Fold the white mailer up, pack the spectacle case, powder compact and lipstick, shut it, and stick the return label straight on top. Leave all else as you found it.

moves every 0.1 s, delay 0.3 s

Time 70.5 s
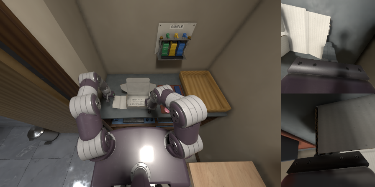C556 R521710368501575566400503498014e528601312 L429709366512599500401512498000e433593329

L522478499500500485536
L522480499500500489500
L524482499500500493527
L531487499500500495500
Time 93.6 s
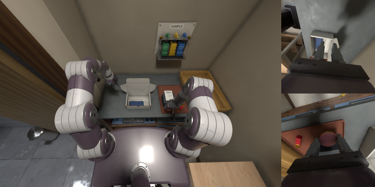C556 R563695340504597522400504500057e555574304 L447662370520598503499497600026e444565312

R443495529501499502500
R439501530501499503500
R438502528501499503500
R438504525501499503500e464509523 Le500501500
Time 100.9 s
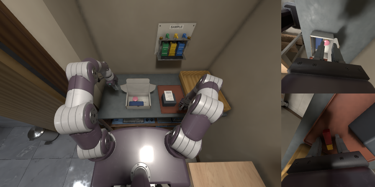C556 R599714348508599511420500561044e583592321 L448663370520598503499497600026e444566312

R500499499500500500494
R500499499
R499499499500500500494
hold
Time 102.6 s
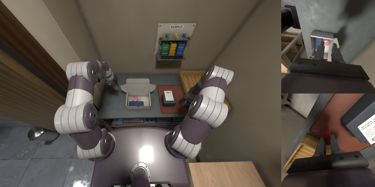C556 R595690349509599512418501558019e575571315 L447663370520598503499497600026e444566312

R428500511499483502500
R428501510500483502500
R427501510500483502500
R427501510500483502500
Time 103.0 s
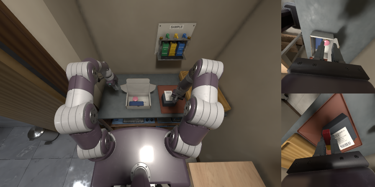C557 R567685353506599511407502537019e558566317 L448664370520598503499497600026e444566312

R429502510500483501500
R432503512501484501500
R439506514502487501500
R448510516502491502500
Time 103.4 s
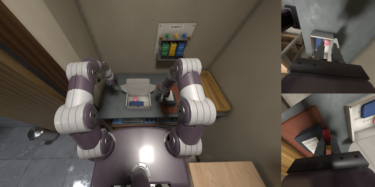C556 R538686358503599511401501513019e540567319 L448663370520598503499497600026e444566312

R457511516
R467510514501498501500
R481506508
hold
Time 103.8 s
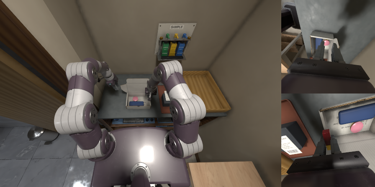C557 R515690364501599513400501500019e527574322 L448663370520598503499497600026e444566312

hold
hold
hold
hold
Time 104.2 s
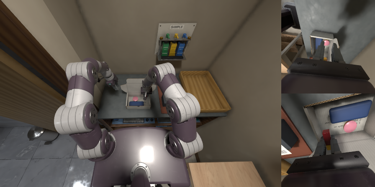C557 R511692367500599514400500499019e524577323 L448663370521598503499497600026e444566312

R500518500
R500537500
R501546499
R501542499
R501531498
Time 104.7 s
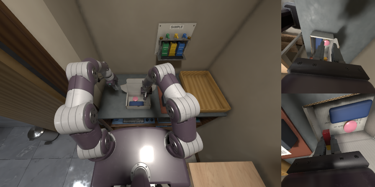C556 R510697367500599513400500499019e523583326 L448663370521598503499497600026e444566312

R501519498501500501510
R500508498
hold
hold
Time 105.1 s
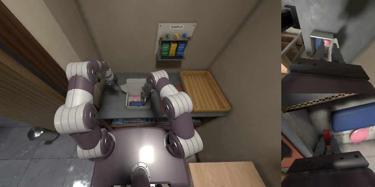C557 R511713367500599514400500499020e522595328 L448664370521598503499497600026e444566312

hold
hold
R501480499
R501460499500500500497
R503447499500499500500
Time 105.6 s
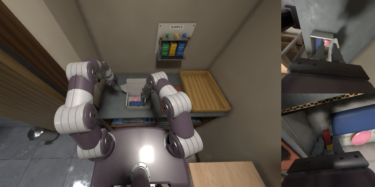C557 R510714367499599514400500499029e522595329 L448663370521598503499497600026e444566312

R506444497500496499500
R510452496501485499500
R514462496502473499500
R517468496501467498500
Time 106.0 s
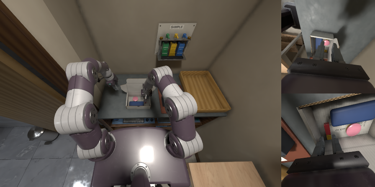C557 R512694367499599515400500496026e524578324 L448663370521598503499497600026e444566312

R520470495500466496500
R521471495500466496500
R522471495500466497500
R522471498500466497500
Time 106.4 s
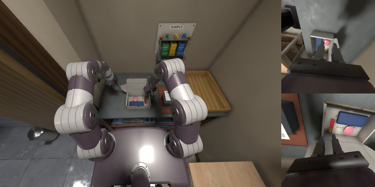C557 R518680365495599516411503454026e531566318 L448664370521598503499497600026e444566312

R522472502500466498500 L502499501
R521473508501467498500 L510499513503500500500
R518476515502467499500 L518500524505500500500
R510485522503468499500 L520500528506500500500
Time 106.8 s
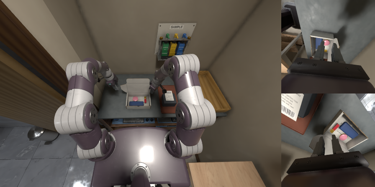C556 R527668365491599512445505417026e539558313 L448663370521598503499497600026e444566313

R502494528504470500500 L517499525506500500500
R494502529504478503500 L510499514
R491506525503486505500 L503499504
R493504514502493504500
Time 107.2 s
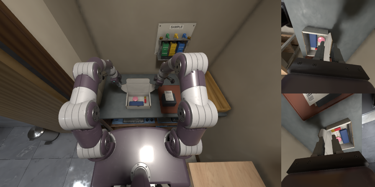C557 R531661374486598511489509401026e542559315 L455664381520597510499490599026e447570316

hold
R500499499
hold
hold
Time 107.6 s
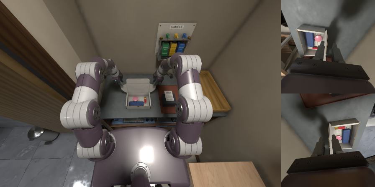C557 R528663381479597511502511401026e543564320 L456664382520597511499489599026e448570316

hold
L500499500
L500498500
hold
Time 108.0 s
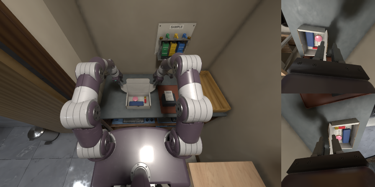C557 R529663381479597511501512401026e543564320 L456664382520597511499489599026e448570317

hold
hold
R501505499499501500500 L501506498499499500500
R501512500497501500500 L502512498498499500500
R501517500497501500500 L502516498497499500500
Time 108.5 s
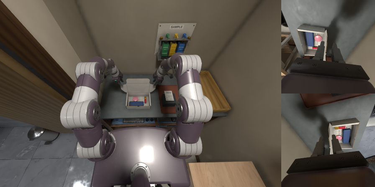C557 R529663381479597511501512401026e543564320 L456663383520597511499489599026e448570317

R501518499497500500500 L501517499497499500500
R500517498497500500500 L500517499497500500500
R500516498497500500474 L500516498497500500474
R500509498 L500510498
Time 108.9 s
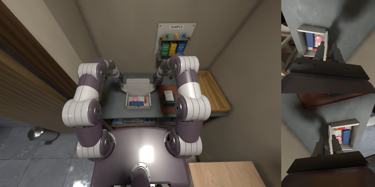C557 R529669381479597508500508400026e543569324 L456669382520598508498492600026e448575320

R500503498
hold
R500500499500502500500 L500500499500498500500
R500500495499514501500 L500499495499487499500
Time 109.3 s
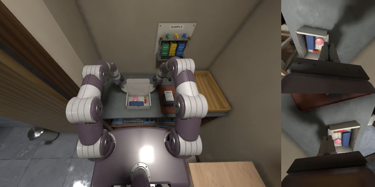C557 R529674381479598504500504400002e543573326 L457675382521598505497496600006e448578322

R500500491499526501500 L501499490499474499500
R499500487499533501500 L502499487498468499500
R498499487498534501500 L503499487498467499500
R496499488497533501500 L504499488498467500500
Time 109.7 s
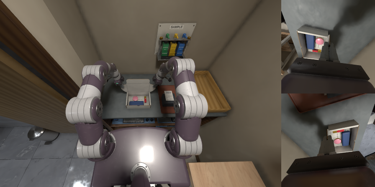C557 R529674380479598506487503401002e543571324 L457675381521598507484497599005e448576320

R495499489497534500500 L505499488497466500500
R494499489497534500500 L507499488497466500500
R493499489497534500500 L508499489498467500500
R491499490498533500500 L509499491499467500500
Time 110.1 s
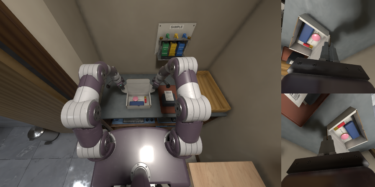C557 R527674375483598513442500419002e541566321 L458675376516598513439499580005e451571316

R490499491498533500500 L511499492499466500500
R488499493498533500500 L512499493499467500500
R487500495499534500500 L512501495499466500500
R486500496499533500500 L513501497500467500500
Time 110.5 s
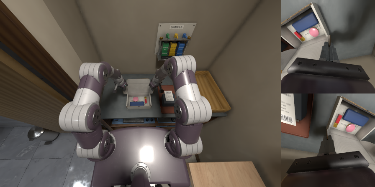C557 R524674371491598517410500457002e535563318 L462674372508598518409500541004e456567313

R486500497499531500500 L513500498500469501500
R491499498499519501500 L509500498500481500500
R498499498499506501540 L502500499499494500540
R510499499499500501540 L489500500499500500540
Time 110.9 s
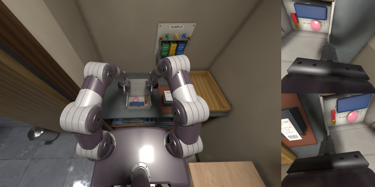C556 R519674370502598520400501505002e529563317 L467674371498598519400500493002e461567312

R521500501499500501540 L479500501500501500540
R517499501499500500521 L484500501500500500516
R507496499 L494497500500500500500
R501479496 L498485498
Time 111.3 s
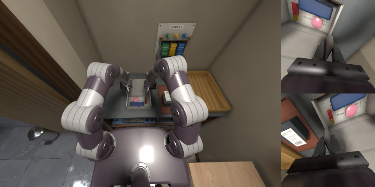C557 R521674370503598518401500516043e531563317 L465674371496598518402499481042e460567313

R499461493501499500460 L497473497500501499460
R491450492501497500460 L490468502501502496460
R480448496500494500460 L482471508501503492460
R467452503499492500477 L475484515501504490480
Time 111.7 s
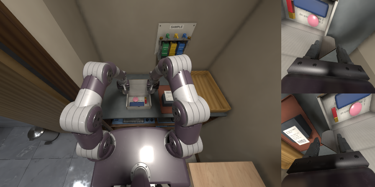C557 R524669369503598518401500516058e533558312 L462671371496598518402500482058e458563310

R460459510499492500500 L471498520502505489500
R461473519500493500500 L476511519502505489500
R467487527500493501500 L485518515502504491500
R477499529500495501500 L494522509502502494500
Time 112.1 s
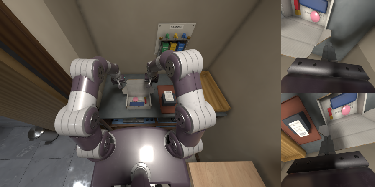C556 R514648370502598519400500507000e530550307 L453661376509598520402512487000e448562312

R486505527 L500521504501501497500
R494505515 L502512501
R499502504
hold
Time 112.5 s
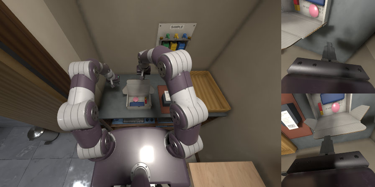C557 R502644380500598518400500499000e525557313 L448670382522595521403524492000e444570316

hold
hold
hold
hold
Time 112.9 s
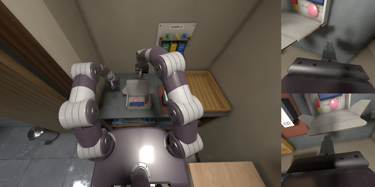C557 R500645383500598519400500499000e524558314 L448672382522595522403524492000e443571317

R501499500 L502499499
R501499499
hold
hold
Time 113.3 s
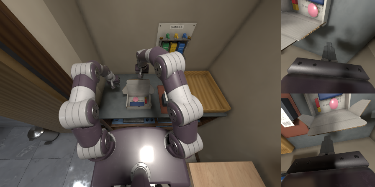C557 R501645383500598519400500499000e524559314 L448672382522595521403524492000e443571317

hold
R501500498
R501500495
R501500493
R501500493
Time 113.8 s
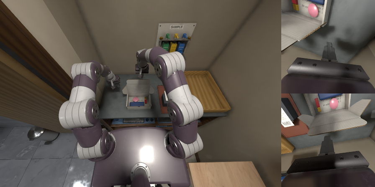C557 R501645383500598519400500499000e524559314 L448672382522595521403524492000e444571317

R501500493
R501500494
R501500495
R501502495
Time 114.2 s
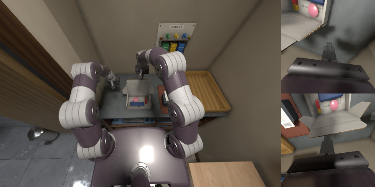C557 R501646381500598519400500499000e524557313 L448672382522595521403524492000e444571317

R500503496
R500503496
R501503496
R501503496
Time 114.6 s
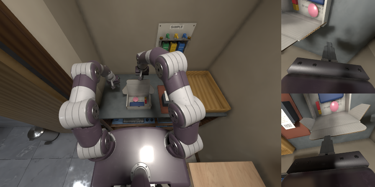C557 R501647379500598519400500499000e524557312 L448672382522595521403524492000e444571317

R501503496
R501499499
hold
hold
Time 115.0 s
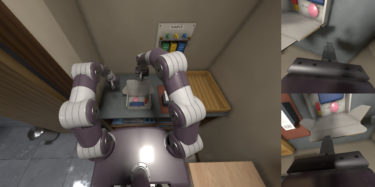C556 R501648379499598519400500499000e524557312 L448672382522595521403524492000e443571317

hold
hold
hold
R501500497
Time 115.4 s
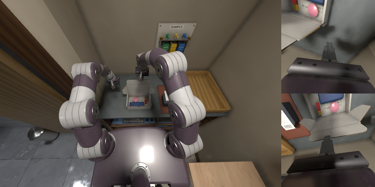C557 R501647379500598519400500499000e524557312 L448672382522595521403524492000e444571317

R501501495
R501502493
R501503492
R501504490
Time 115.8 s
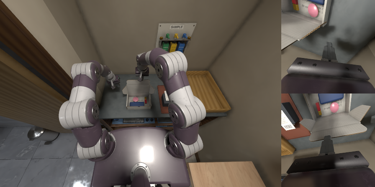C557 R501648378499598519400500499000e525556312 L448672382522595521403524492000e444571317

R501506486500499500500
R503507481503498499500
R504509478505498499500
R504514477506499499500
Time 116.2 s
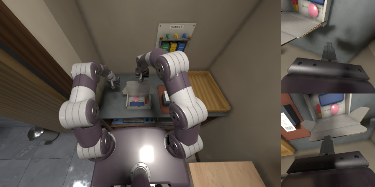C556 R501648375499598520400499499000e525554310 L448672382522595521403524492000e443571317

R504519478506500500500
R504526482505500500500
R504532487503500500500
R502532493
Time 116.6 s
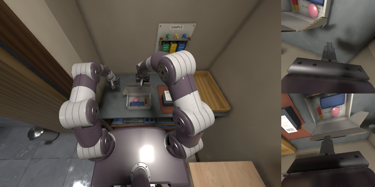C556 R502650366499595530400500497000e526550303 L448671383522595522403524492000e444571319

R501530496
R501526499499500500500
R501522502497500499500
R501519506495500499500
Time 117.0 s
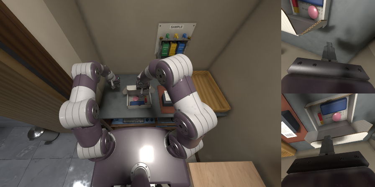C557 R502663362499595532400500497000e523555304 L448672382522595521403524492000e443571317

R501516509493500500500
R501513512492500500500
R501510512492500500500
R501506507495500500500
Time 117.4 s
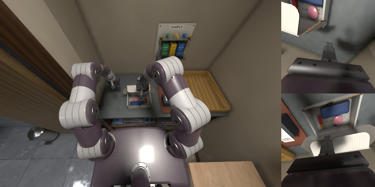C556 R502671365499597526400500497000e521561312 L448672382522595522403524492000e444571318

R501500498
R504490477501500500500
R509482462503500500500
R524486470501501501500
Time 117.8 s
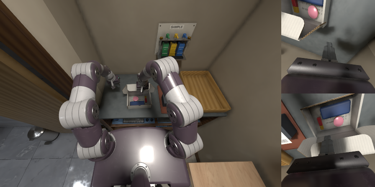C557 R502674367500598518400500497000e521564315 L448672382522595521403524492000e444571317

R541495488498501503500
R555501500496503503500
R562502505496504503500
R561502510497505503500
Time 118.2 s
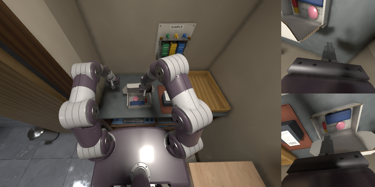C556 R512669357497598519400498498000e528556309 L448671382522595522403524492000e444571318

R554501517499505504500
R534501528501503506500
R514502538504501508500
R503502540504500509500
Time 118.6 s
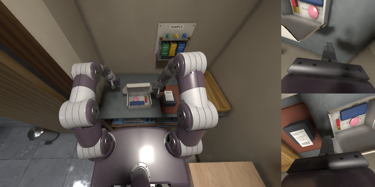C557 R536670361492599515400492504000e542556312 L448672382522595521403524492000e443571317

R500501534504499509500
R500499520503499506500
hold
hold
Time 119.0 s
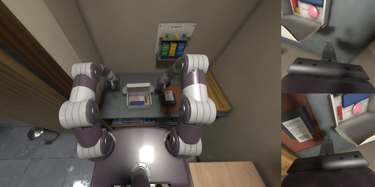C557 R539671377480596519402479504000e549564320 L448672382522595521403524492000e443571317

hold
hold
hold
hold
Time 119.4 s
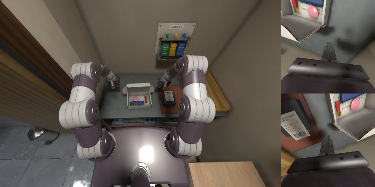C556 R539671379478595520403477504000e549565320 L448671382522595522403524492000e443571317

R499499499
hold
hold
hold
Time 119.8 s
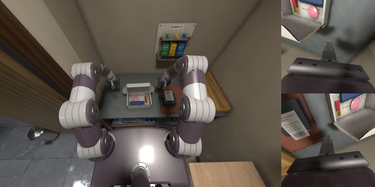C557 R539671379478595520403477504000e549565320 L448672382522595521403524492000e443571317

R488499510500498500500 L509500497499497500500
R477500518500495500500 L518500495499494500500
R473501512 L523500496499495500500
R473499503 L524500498
R476498496 L522499498
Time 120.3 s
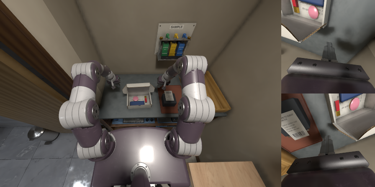C556 R535671382477595519403477501000e547567323 L451672382521595521404524489000e446570317

R481499494500500501500 L519499497
R485500495 L516499497
R486500496 L514499498
R491500498 L509499499
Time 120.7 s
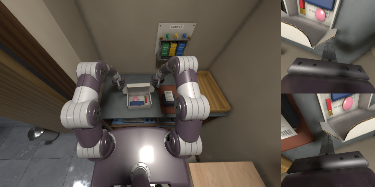C557 R525671383477596519403477499000e541567323 L460672381520596521404523485000e451570316

L505499500
hold
hold
R498503488498499500500 L504502488498501499500
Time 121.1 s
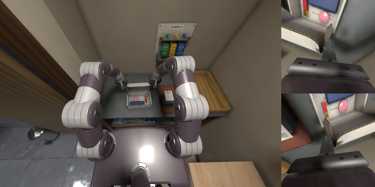C557 R521671382477596519403477500000e540567323 L464672381520596521404523485000e453569317

R499506477495498500500 L505506477496501499500
R499512469494498501500 L506511469494502498500
R499517468493498501500 L506516468493502498500
R498522471492498501500 L506521471493502498500
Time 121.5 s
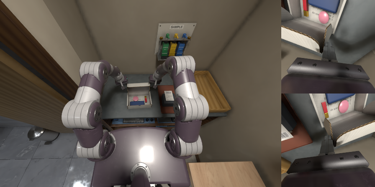C557 R521672379478596517403478500000e540566321 L464672378519596520404522485000e453568315

R497525475492498501500 L506524475493502498500
R497526479493498500500 L506525478493502498500
R497526481493498500500 L505525482493502498500
R496525483494499501500 L505525485494501498500
